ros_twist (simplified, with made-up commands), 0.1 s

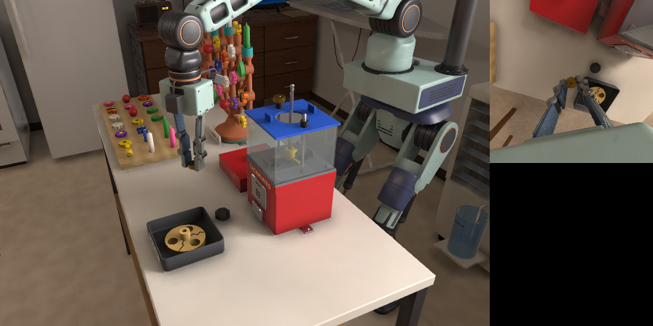R 707 41 128, 2 1 -100, -44 90 0, 23. Base. Camera 1033 771 578, -46 -73 -51, -84 55 -3

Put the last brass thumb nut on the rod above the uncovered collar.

twist: {linear: {x: -0.070, y: 0.079, z: 0.213}, angular: {x: 0.00, y: -0.02, z: 0.73}}
gripper: {position: 0.012}
cmd_vel: {linear: {x: 0.000, y: 0.000}, angular: {z: 0.00}}
